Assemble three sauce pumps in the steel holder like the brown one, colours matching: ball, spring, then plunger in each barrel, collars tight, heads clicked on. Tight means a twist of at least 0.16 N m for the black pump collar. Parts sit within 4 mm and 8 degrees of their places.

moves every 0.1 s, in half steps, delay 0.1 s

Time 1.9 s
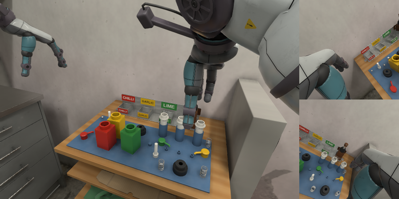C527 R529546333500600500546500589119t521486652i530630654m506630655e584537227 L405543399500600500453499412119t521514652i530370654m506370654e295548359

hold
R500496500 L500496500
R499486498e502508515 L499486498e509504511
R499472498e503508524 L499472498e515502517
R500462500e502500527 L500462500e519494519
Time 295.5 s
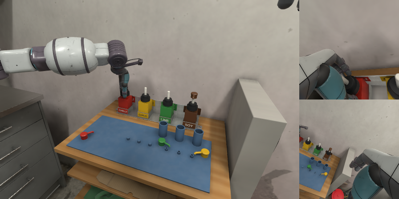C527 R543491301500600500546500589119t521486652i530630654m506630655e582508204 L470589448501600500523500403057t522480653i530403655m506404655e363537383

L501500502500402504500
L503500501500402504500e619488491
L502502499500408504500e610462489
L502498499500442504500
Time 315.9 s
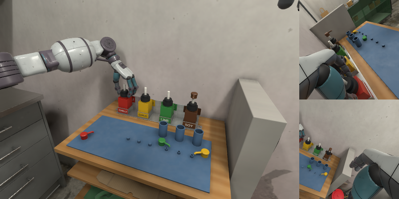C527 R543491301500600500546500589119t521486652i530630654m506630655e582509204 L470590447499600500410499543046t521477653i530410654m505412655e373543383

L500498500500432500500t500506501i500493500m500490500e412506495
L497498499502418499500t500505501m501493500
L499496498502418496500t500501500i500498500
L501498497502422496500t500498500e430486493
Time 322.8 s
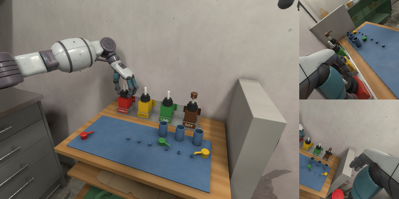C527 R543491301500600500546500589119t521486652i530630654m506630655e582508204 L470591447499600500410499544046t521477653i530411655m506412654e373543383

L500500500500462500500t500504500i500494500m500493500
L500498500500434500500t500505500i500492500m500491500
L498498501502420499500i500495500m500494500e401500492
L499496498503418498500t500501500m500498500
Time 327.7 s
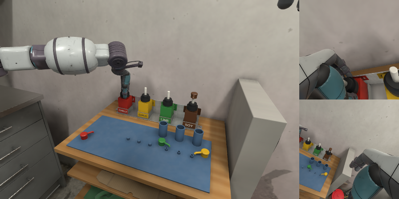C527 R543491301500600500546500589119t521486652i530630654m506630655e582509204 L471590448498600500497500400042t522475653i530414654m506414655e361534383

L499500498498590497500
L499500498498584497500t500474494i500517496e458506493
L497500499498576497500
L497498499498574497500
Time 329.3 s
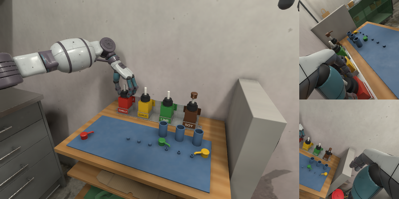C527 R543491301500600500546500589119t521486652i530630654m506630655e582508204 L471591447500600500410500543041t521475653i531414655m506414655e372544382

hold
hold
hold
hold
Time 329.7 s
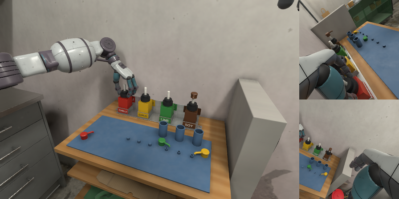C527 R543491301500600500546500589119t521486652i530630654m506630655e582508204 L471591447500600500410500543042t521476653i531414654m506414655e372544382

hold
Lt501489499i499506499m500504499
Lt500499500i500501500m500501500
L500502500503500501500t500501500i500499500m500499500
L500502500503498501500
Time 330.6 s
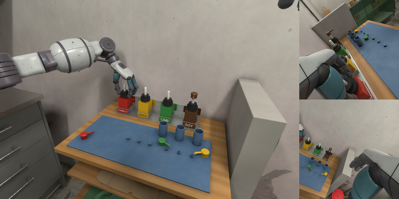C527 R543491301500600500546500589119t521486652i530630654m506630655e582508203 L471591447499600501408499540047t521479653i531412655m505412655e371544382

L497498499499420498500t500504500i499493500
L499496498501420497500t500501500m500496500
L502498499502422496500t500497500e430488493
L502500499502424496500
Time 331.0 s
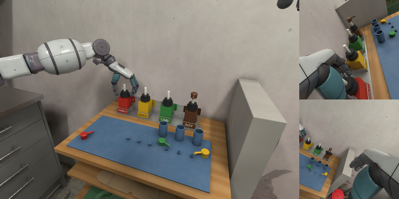C527 R543491301500600500546500589119t521486652i530630654m506630655e582508203 L470591447498600500401498489059t521484653i530404655m505403655e355545381

L502500499501424497500e466496495
L501498502502426499500
L501500502502426499500
L501500502502420499500
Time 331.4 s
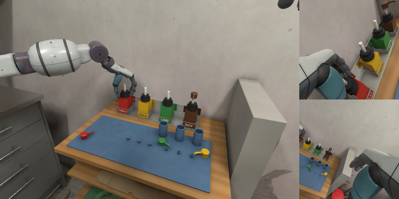C527 R543491301500600500546500589119t521486652i530630654m506630655e583508204 L471591447499600500421499439057t521481653i530404655m505403655e348543380

L501498502502414499500
L501498502503410501500e550494509
L503500501501408502500
L503498501501406502500e583494510
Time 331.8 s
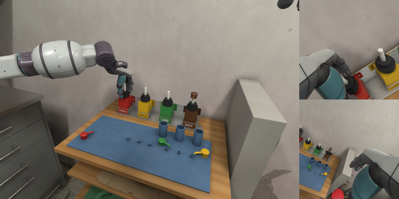C527 R543491301500600500546500589119t521486652i530630654m506630655e582509204 L471591448501600499470500405056t521480653i530404655m505403655e353543381

L501500502500406504500
L502500503500406504500
L501502502500406504500e611502498
L501500502500406504500
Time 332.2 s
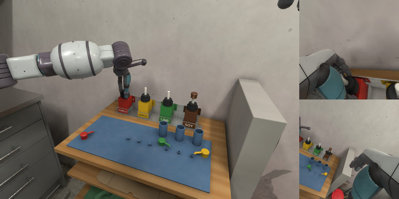C527 R543491301500600500546500589119t521486652i530630654m506630655e583508204 L471590448501600500536499407056t521480653i530404655m505403655e371544383

L501498502500406504500e611478491
L502502499500426504500e586466492
L500496500500460504500
L497498499
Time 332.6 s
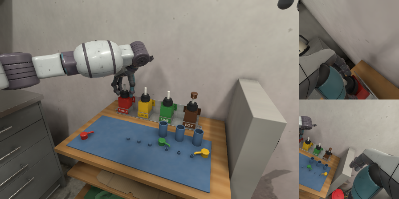C527 R543491301500600500546500589119t521486652i530630654m506630655e582508204 L471590448501600500584500446056t521480653i530404655m505403655e391541381

hold
hold
hold
Lt500498500i500502500m500503500
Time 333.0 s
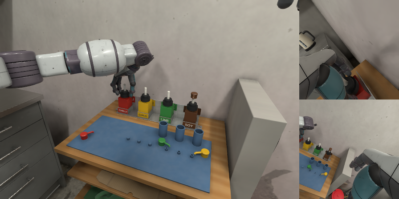C527 R543491301500600500546500589119t521486652i530630654m506630655e582509204 L471590448500600500587500450056t521480653i530404655m505403655e393540381

Lt500495500i500505500m500506500
Li500505500
Lt500496500i500505500m500506500
Lt500496500i500505500m500506500
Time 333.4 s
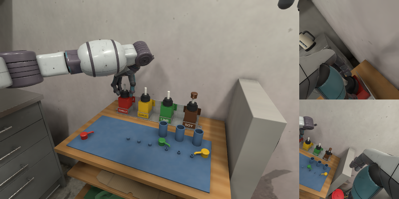C527 R543491301500600500546500589119t521486652i530630654m506630655e583509204 L471590448499600500587501450048t521477653i530408655m505408655e393540381

Lt500501500i500501500m500506500
Lt500499500i500501500m500501500
Lt501490498i500507498m501503498
Lt502479496i500513497m501505497
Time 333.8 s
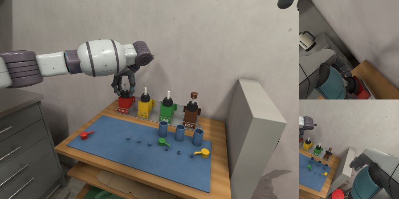C527 R543491301500600500546500589119t521486652i530630654m506630655e582509204 L471590448499600500587501450046t521477653i530410655m505413655e393540381

Lt502473494i500517496m501508497
L500498500500506500500e492492502
L500498500500536500500t502474494i499517496m500509498e457472510
L500498500500568500500e419470514
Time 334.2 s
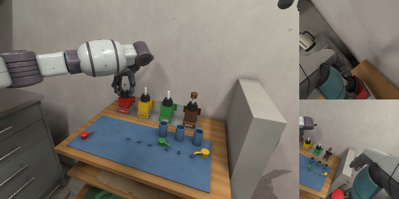C527 R543491301500600500546500589119t521486652i530630654m506630655e583509204 L471590448499600500586501449041t522474653i530412654m506413654e393539381

L499500498499584498500
L498500497499586498500e400486509
L499500498499588498500e402498504
L500498500499588498500
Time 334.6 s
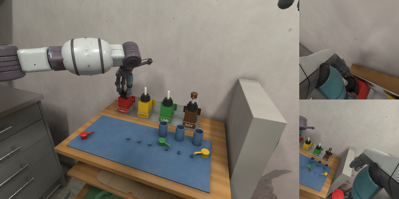C527 R543491301500600501546500589119t521486652i530630654m506630655e582509204 L471590448498600500548501412041t524474653i529412654m505414654e376535383

L500498500501588497500t497475494
L501498497501588497500
L499498498500588496500e422504491
L499498498498586497500t493476494
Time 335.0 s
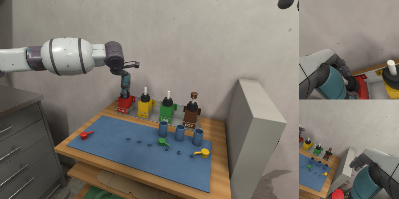C527 R543491301500600501546500589119t521486652i530630654m506630655e583509204 L471591448498600500487500401040t528473653i529411654m505415654e358536383

L502498499500572496500t488476494i501519496
L502498499500552496500t485476494
L500498500501528497500t484477493i501517496
Lt482477493m502508497
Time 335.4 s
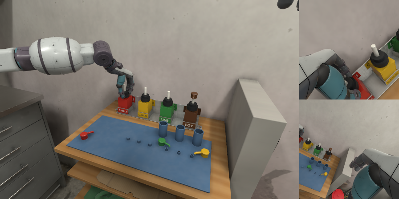C527 R543491301500600500546500589119t521486652i530630654m506630655e583509204 L471591448499600500443499418038t533472653i529412655m504414654e349537381

L497500502499506498500i500512497m502511496
hold
hold
L497500502500520500500t486478493i500511497m502512496e495494499
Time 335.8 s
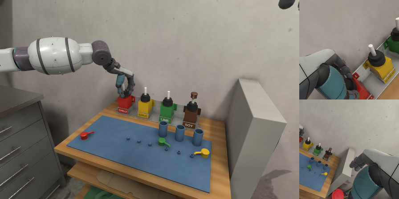C527 R543491301500600500546500589119t521486652i530630654m506630655e583509204 L471590447500600500439500421037t528471653i530416654m505412655e348537381

L497500502500534500500
L495500503500528500500t484478493
Li500505499m501513496
hold
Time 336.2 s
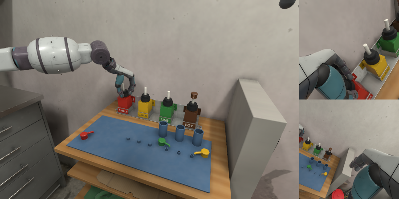C527 R544491301500600501547500589119t521486652i530630654m506630655e582508203 L472590447500600500428500431033t526469652i530421653m505412655e347537381

hold
Lt493490498i500502499m501507498
Lt500501500i500500499m501500500
Li500499500m500499500
L493502507
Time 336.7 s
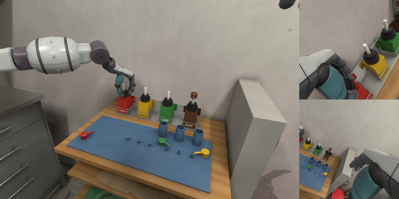C527 R544491301500600501546500589119t521486652i530630654m506630655e582508203 L472590447500600500427500431034t528470653i531420653m505411655e347537381

Lt497501500i500499500m500499500
hold
Lt497505500i499495500m500495500
Lt495509500i499487501m500492499
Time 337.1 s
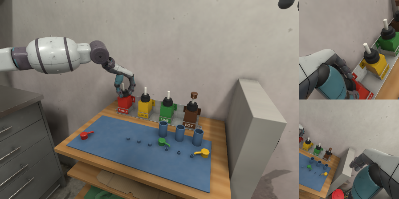C527 R543491301500600500546500589119t521486652i530630654m506630655e582508204 L471590447500600500427500432039t528472653i531417653m505409655e347537381

Lt494511500i498485501m500494499
Lt495507501i499487501m500498500
Lt498501500i500497500
Lt500498500
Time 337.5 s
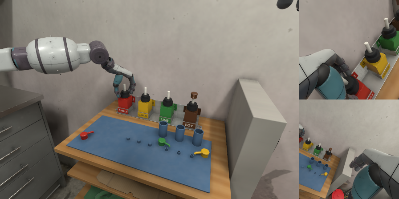C527 R543491301500600500546500589119t521486652i530630654m506630655e582508204 L470591448500600500427500432060t522482653i530402654m505403654e347537381

Li500503500
hold
hold
Lt500497500i500502500m500504499
Lt500496500i500505500m500506499
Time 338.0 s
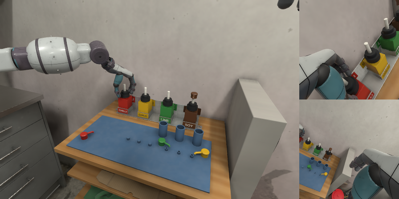C527 R543491301500600500546500589119t521486652i530630654m506630655e582508204 L471590448500600500427500432057t522480653i530404654m505403655e347537381

Lt500496500
Lt500496500i500504500m500505500
Lt500496500i500504500m500504500
Li500504500m500504500
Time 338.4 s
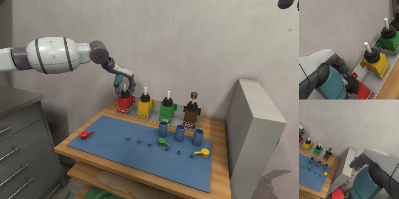C527 R543491301500600500546500589119t521486652i530630654m506630655e582508204 L471590448500600500427500432046t522476653i530409654m505410654e347537381

Lt499502500i500499500m500501500
Lt500492498i500504499m500502499
Lt501481497i500511498m501505499
Lt502473494i500516497m501507498
L500500500500516500500t502476495m501508498
L500502500498544501500t502475494i499517496m500510497
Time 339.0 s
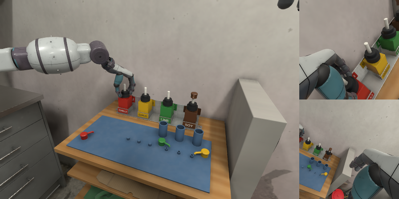C527 R543491301500600500546500589119t521486652i530630654m506630655e582508204 L471590448500600500427500432042t522473653i530411654m506411654e347537381

L501502502498552501500t501476494
L501502502500534500500i500518496
Lt494475494m501506499
hold
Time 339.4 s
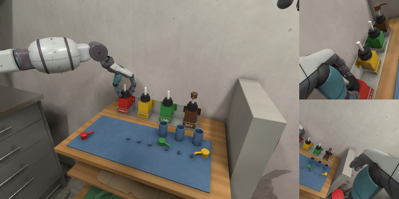C527 R543491301500600500546500589119t521486652i530630654m506630655e582508204 L471591448499600500411499454040t530473653i529411654m505415653e348539381

Lt490475494
L501502497498510501500
L502502499498526501500t489475493
L503502498500534500500
